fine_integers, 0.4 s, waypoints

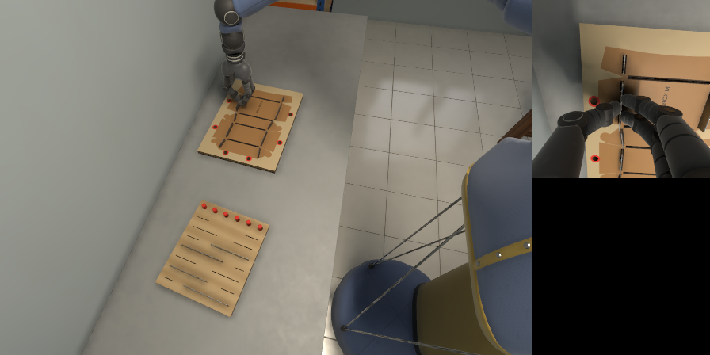R 822 -560 47, 1 4 -100, -100 9 -1, 0, tips 0 -11 176, 15 9 177, -15 9 177. Base. Camera 495 257 904, 14 -48 -86, -97 -22 -4
82232,-55953,4663,-20887,22959,395,0,0,-1093,17612,1517,904,17747,-1517,881,17729,0,0,0

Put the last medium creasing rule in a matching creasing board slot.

82281,-55816,4057,-21103,23191,-64,0,0,-288,17251,1517,274,17472,-1517,200,17442,0,-2,-6
